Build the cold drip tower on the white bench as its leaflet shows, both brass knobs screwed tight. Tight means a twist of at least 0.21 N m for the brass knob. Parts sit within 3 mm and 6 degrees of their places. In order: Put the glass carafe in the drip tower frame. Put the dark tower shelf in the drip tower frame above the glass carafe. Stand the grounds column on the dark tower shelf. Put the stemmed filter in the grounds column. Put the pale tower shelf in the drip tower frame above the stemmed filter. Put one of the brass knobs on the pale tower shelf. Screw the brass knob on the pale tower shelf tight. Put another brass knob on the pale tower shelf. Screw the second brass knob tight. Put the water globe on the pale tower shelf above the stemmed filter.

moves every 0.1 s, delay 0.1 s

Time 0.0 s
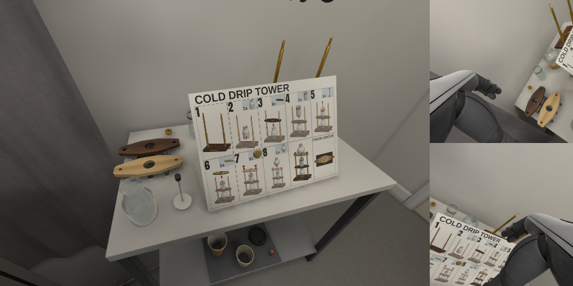C540 R525496313500600500512500599096t515488623i521606624m504606625e580484261 L431489307500600500488500401096t515512623i521394624m504394625e386496263 E507540

hold
E510497
E534488
E567477
E599466
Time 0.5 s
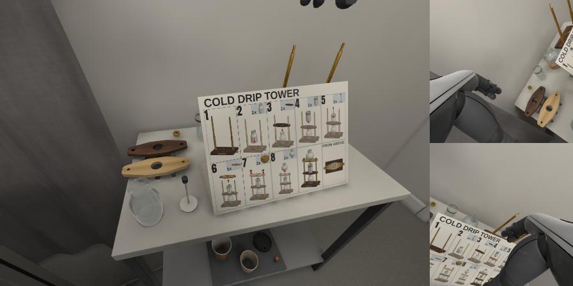C538 R532497310500600500520500598096t515488623i521606624m504606625e583484255 L437489312500600500480500402096t515512623i521394624m504394625e389497271 E511538

E622458
E630455
E623457
E601465
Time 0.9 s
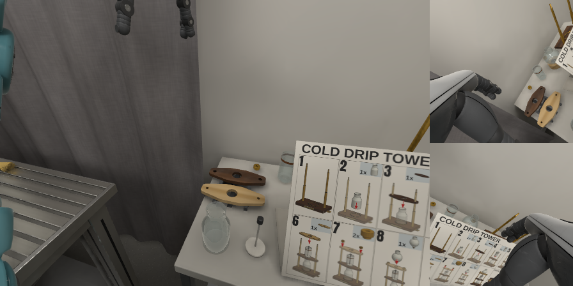C527 R572501277500600500570500571096t515488623i521606624m504606625e583489203 L493494330500600500430500429096t515512623i521394624m504394625e431501323 E545527

E566477
hold
hold
hold
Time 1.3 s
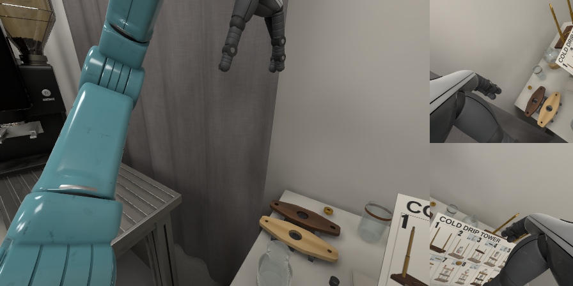C522 R581503260500600500584500554096t515488623i521606624m504606625e576491184 L516496329500600500416500446096t515512623i521394624m504394625e454503335 E557522

hold
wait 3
E491502
E468508
E437517
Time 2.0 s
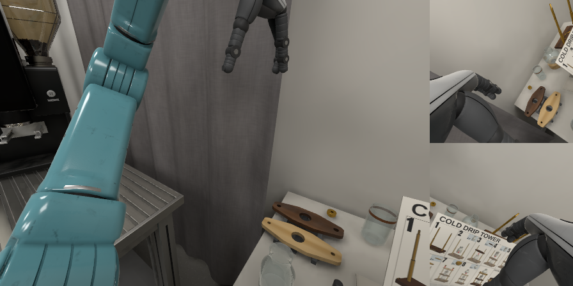C522 R581503260500600500584500554096t515488623i521606624m504606625e576491184 L517496329500600500416500446096t515512623i521394624m504394625e454503335 E557522

E405526
E378534
E359539
E351541
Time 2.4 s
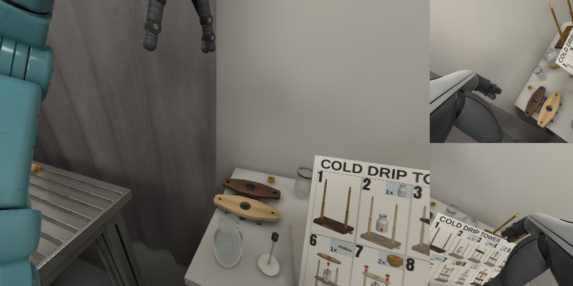C528 R564501286500600500561500580096t515488623i521606624m504606625e586488214 L480494329500600500439500420096t515512623i521394624m504394625e419501313 E537528

E354540
E367536
E390530
E422521
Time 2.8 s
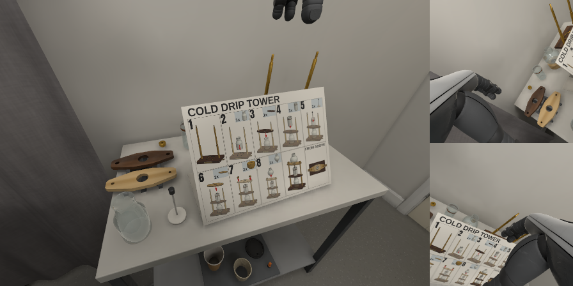C538 R516497315500600500501500600096t515488623i521606624m504606625e576484269 L423490298500600500499500400096t515512623i521394624m504394625e383497250 E501538

hold
hold
hold
hold
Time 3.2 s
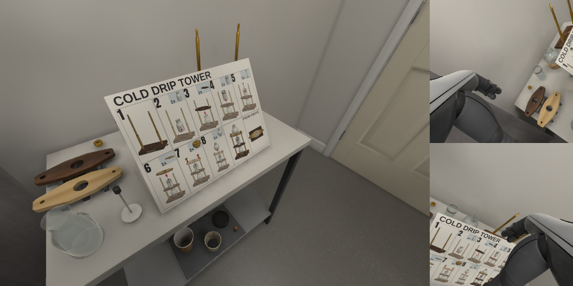C542 R493495317500600500475500597096t515488623i521606624m504606625e563483289 L407488277500600500525500403096t515512623i521394624m504394625e382496219 E485542

hold
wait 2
B502500502
B509500512
B522500527
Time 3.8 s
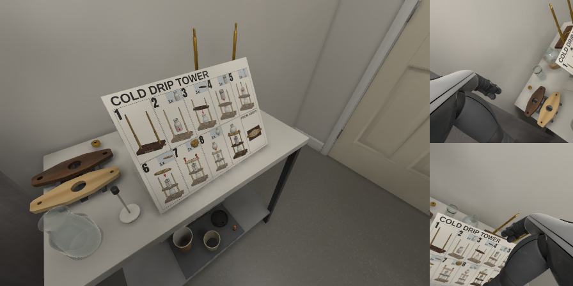C542 R492495317500600500474500597096t515488623i521606624m504606625e562483290 L407488276500600500526500403096t515512623i521394624m504394625e382496219 E485542

B535501543
B545502556
B551503563
B554503566
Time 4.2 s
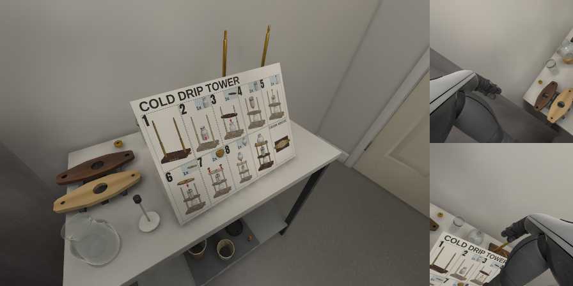C542 R492496317500600500474500597096t515488623i521606624m504606625e562483289 L407488276500600500526500403096t515512623i521394624m504394625e382496219 E485542

B552503564
B546503557
B536502546
B524501531
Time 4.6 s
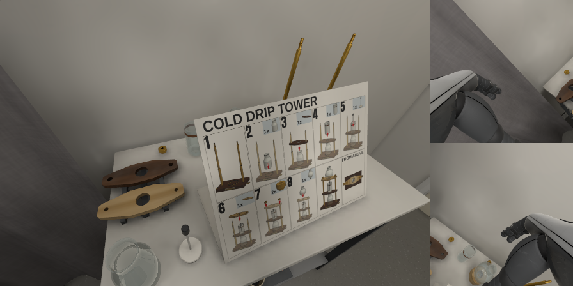C542 R492496317500600500474500597096t515488623i521606624m504606625e562483289 L407488276500600500526500403096t515512623i521394624m504394625e382495218 E485542

B511500514
hold
hold
hold
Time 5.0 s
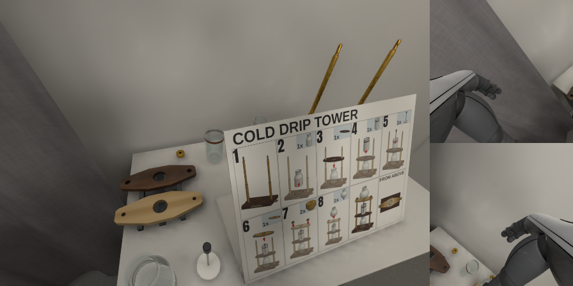C542 R492495317500600500474500597096t515488623i521606624m504606625e562483289 L407488276500600500526500403096t515512623i521394624m504394625e382495219 E485542

hold
hold
hold
hold
R500498499 L500498499
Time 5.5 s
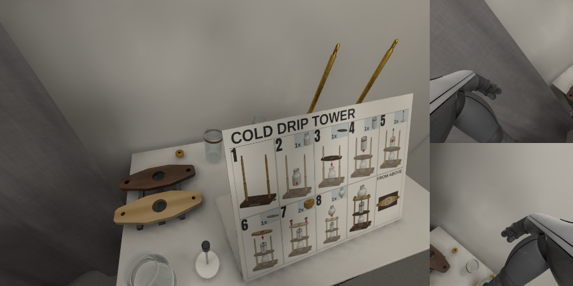C542 R492495317500600500474500597096t515488623i521606624m504606625e562483289 L407488276500600500526500403096t515512623i521394624m504394625e382496219 E485542

R500492499e497499504 L500493498e501493498
R501486498e495496505 L501486498e502487497
R501481497501500500500e495491502 L501481498501500500500e502482497
R500478498e494487499 L501478499e503480498
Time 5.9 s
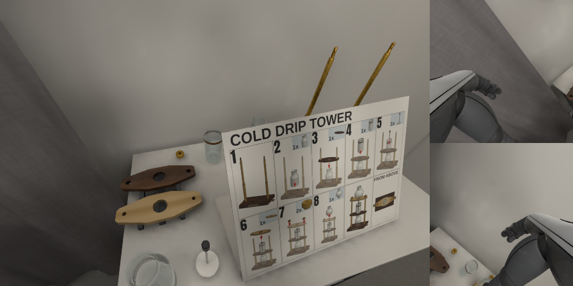C542 R492495318500600500474500597096t515488623i521606624m504606625e561485292 L406488277500600500526500403096t515512623i521394624m504394625e382495219 E485542

R499474499e492484497 L500474499e505476499
R500473500e493483496 L500472499e506475500
R501474500e495482495 L500474499e505476499
R500477500e496482495 L500477500e504478498
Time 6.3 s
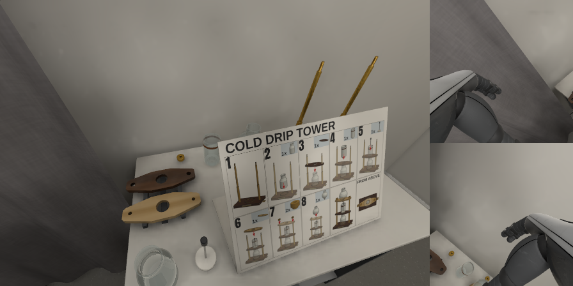C542 R490494323500600501474499597096t515488623i521606624m504606625e556487296 L405486282500600501526501403096t515512623i521394624m504394625e383494225 E485542

R500478500e496483495 L500479500e503479498
R500479500e497483495 L500478500e504479499
R500478500e496483495 L500477500e504479499
R499479500e497483495 L500479500e503480499
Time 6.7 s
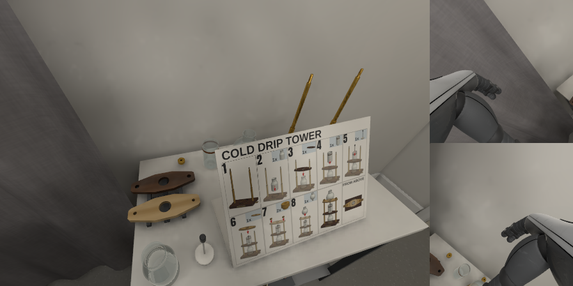C542 R489494327500600501474499597096t515488623i521606624m504606625e553490298 L404487286500600501526501403096t515512623i521394624m504394625e383496228 E485542

R499479501e497482495 L500480501e503480499
R500479501e497482495 L500479501e503479498
R500478501e497482495 L500478501e503479498
R500478500e496482495 L500478500e504478499
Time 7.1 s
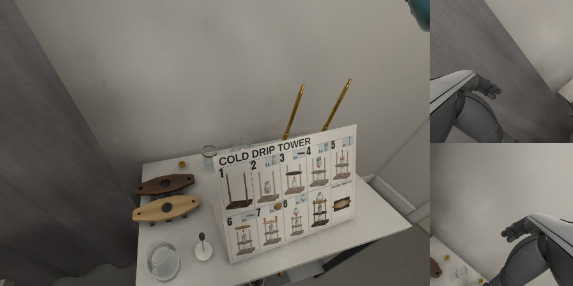C542 R488494331500600501474499597096t515488623i521606624m504606625e551492300 L403487291500600501526501403096t515512623i521394624m504394625e383497232 E485542

R500479500e496482495 L500479500e504480499
R500481501e497484496 L500480501e503481499
R500480501e496483496 L500480502e503480500
R500479501e495483496 L499479501e503479499
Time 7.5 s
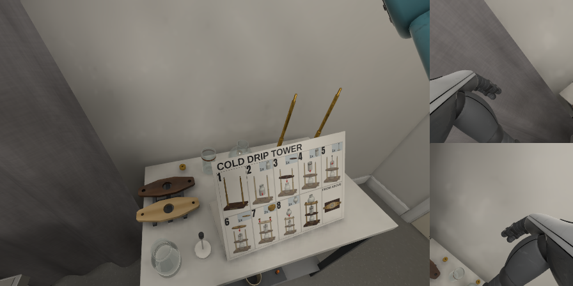C542 R487495336500600501474499597096t515488623i521606624m504606625e548494302 L402487295500600501526501403096t515512623i521394624m504394625e384497236 E485542

R499480501e494483496 L499479501e503480499
R499482502e495485497 L499482501e502481499
R499486502499500500500e496488499 L500486502e500483498
R500492501e496494501 L500492502499500500500e500489499
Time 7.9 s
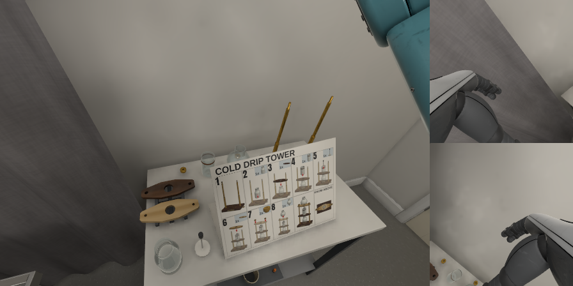C542 R486496340500600501474499597096t515488623i521606624m504606625e545496304 L400488299500600501526501403096t515512623i521394624m504394625e384498239 E485542

R500497501e496500502
hold
hold
hold
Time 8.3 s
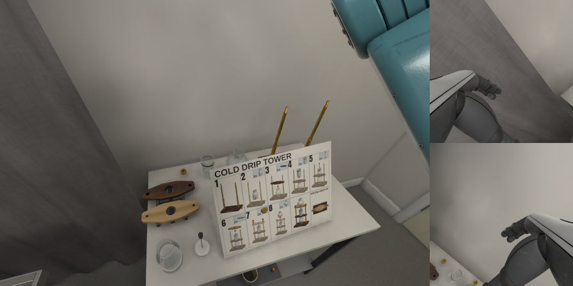C542 R485498342500600499474500597096t515488623i521606624m504606625e543500306 L400491301500600500526499403096t515512623i521394624m504394625e383499240 E485542

hold
L500499500
hold
Ri501500500
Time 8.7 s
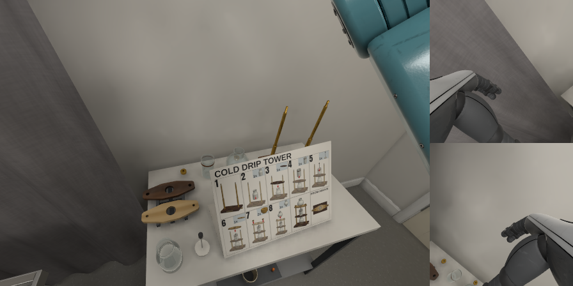C542 R485498342500600500474500597096t515488623i521606624m504606625e543499306 L400490301500600500526500403096t515512623i521394624m504394625e383499240 E485542

Ri502500500m501500500
Rm502500500
Rm502500500
Ri501500500
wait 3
R497512493500496500500t500505501i500492501m500494500e508507506
R493526485500491500500t500510501i500486501m500489500e518513511
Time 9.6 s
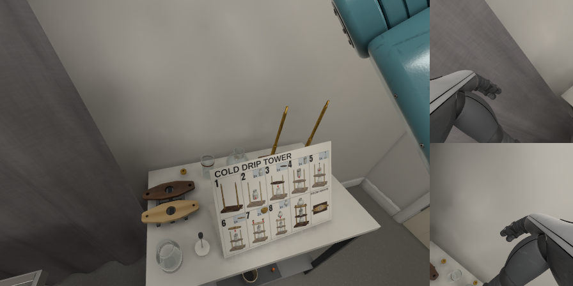C542 R485498342500600500474500597096t515488623i524605624m506606625e543499306 L400490301500600500526500403096t515512623i521394624m504394625e384499240 E485542

R491537478500488500500t500511501i500486501m500488500e525514512
R490543474500486500500t500513500i500489500m500488500e529511509
R489546472499485500500t500511500i500496500m500489500e528508506
R489547471499484500500t500505500i500496500m500495500e522510506
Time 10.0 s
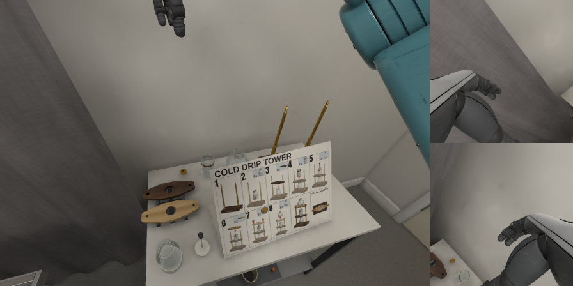C542 R482511333500600501459499591077t515500624i524590626m506593625e552504310 L400490301500600500526500403096t515512623i521394624m504394625e384499240 E485542

R488547471499484500500i500501500m500499500e513518509
R488547472499484501500t500506500i500497500m500498500e507523510
R488547472499485501500t500502500i500499500
R489547472499485500500t500505500i500498500m500497500
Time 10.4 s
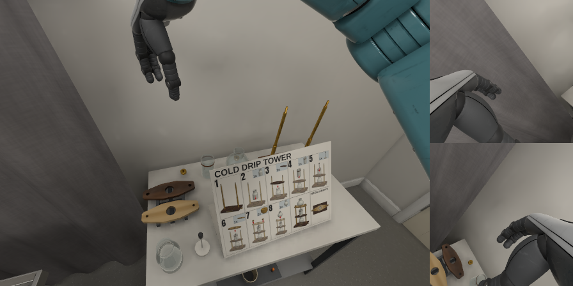C542 R477531321500600501439499580066t515506624i524587626m506588625e559511314 L400490301500600500526500403096t515512623i521394624m504394625e384499240 E485542

R489546472499485500500t500511499i500494499m500493499e496531509
R489546472499484500500t500499500i500499500m500499500e494532508
R489547473499485500500m500501500e495532507
R489547474500486500500
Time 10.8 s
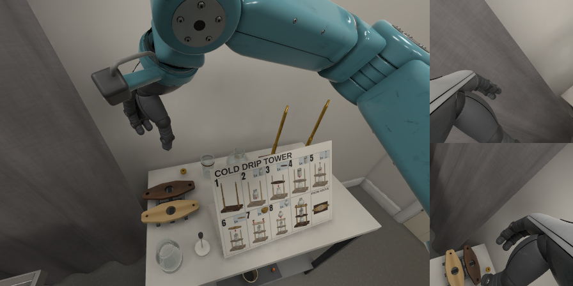C542 R472551309500600500423500564053t515515624i524582625m506582625e558523317 L400490301500600500526500403096t515512623i521394624m504394625e384499240 E485542

R490550476500487500500
R491550479500488500500t500499500
R492551482500490500500
R493552484500491500500
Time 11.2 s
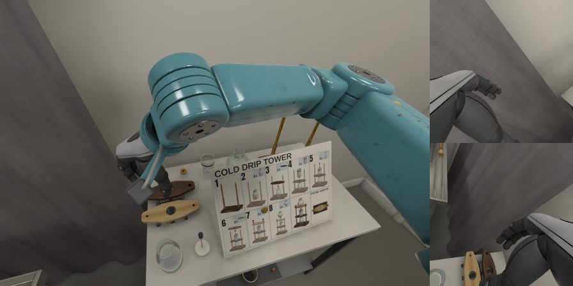C542 R468572299500600500413500549062t515508624i524585626m506585625e555536319 L400490301500600500526500403096t515512623i521394624m504394625e384499240 E485542

R495554487499492501500
R496554489499494501500e500533496
R498554493500496500500e501530495
R498554495500497500500e501531494
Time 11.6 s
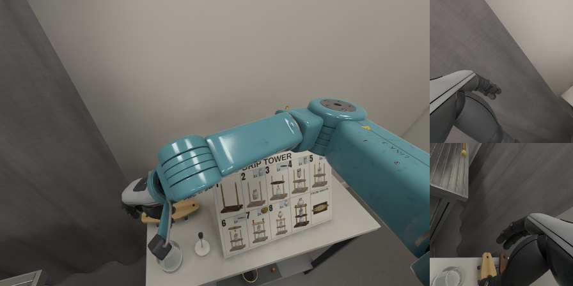C542 R466594293500600500408500538062t515508624i524585626m506585625e554550318 L400490301500600500526500403096t515512623i521394624m504394625e384499240 E485542

R499551497e502531492
R500546499e503528492
R500536500e503521493
R500526500
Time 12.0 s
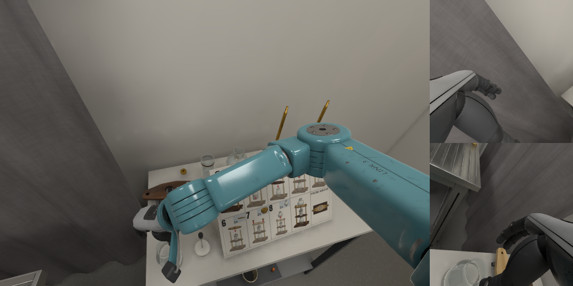C542 R465618292500600500407500536062t515508624i524585626m506585625e554565315 L400490301500600500526500403096t515512623i521394624m504394625e384499240 E485542

R500513500
hold
hold
hold
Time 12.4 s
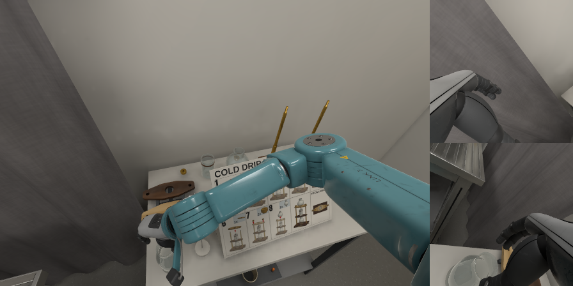C542 R465623292500600500407500536062t515508624i524585626m506585625e555567314 L400490301500600500526500403096t515512623i521394624m504394625e384499240 E485542

R500508501t500502500m500499500
R501516502t500507500i500497500m500497500
R501520501t500502500i500500499m500499500
R500519500t500507500i500496500m500496500
